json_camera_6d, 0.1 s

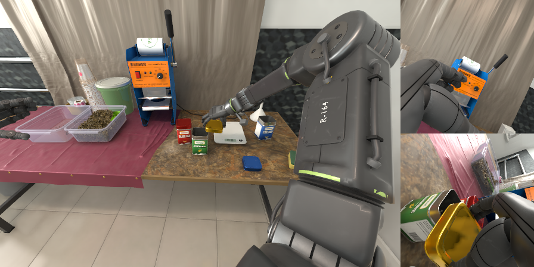R 63 -38 687, -5 50 87, -99 -10 0, 76, tips 12 -4 105, 20 84 105, 6 85 105, -8 35 47, -18 35 43. L -376 -33 332, 86 -15 49, 40 79 -45, 81, tips 13 10 103, 18 -89 104, 3 -89 105, -11 -90 102, -24 -88 86. Camera 513, 0 -82 -57
{"right": {"position": [0.063, -0.038, 0.687], "rotation": [-0.089, 0.861, -0.501, -0.995, -0.104, -0.002], "gripper": 0.076, "thumb": [0.012, -0.004, 0.105], "index": [0.020, 0.084, 0.105], "middle": [0.006, 0.085, 0.105], "ring": [-0.008, 0.035, 0.047], "little": [-0.018, 0.035, 0.043]}, "left": {"position": [-0.376, -0.033, 0.332], "rotation": [0.324, -0.588, -0.741, 0.403, 0.795, -0.454], "gripper": 0.081, "thumb": [0.013, 0.010, 0.103], "index": [0.018, -0.089, 0.104], "middle": [0.003, -0.089, 0.105], "ring": [-0.011, -0.090, 0.102], "little": [-0.024, -0.088, 0.086]}}

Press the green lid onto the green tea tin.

{"right": {"position": [0.046, -0.039, 0.688], "rotation": [-0.093, 0.865, -0.493, -0.995, -0.102, 0.009], "gripper": 0.061, "thumb": [0.015, 0.041, 0.100], "index": [0.019, 0.060, 0.106], "middle": [0.004, 0.064, 0.104], "ring": [-0.008, 0.034, 0.047], "little": [-0.018, 0.035, 0.043]}, "left": {"position": [-0.376, -0.033, 0.333], "rotation": [0.323, -0.587, -0.742, 0.403, 0.795, -0.454], "gripper": 0.081, "thumb": [0.013, 0.010, 0.103], "index": [0.018, -0.089, 0.104], "middle": [0.003, -0.089, 0.105], "ring": [-0.011, -0.090, 0.102], "little": [-0.024, -0.088, 0.086]}}
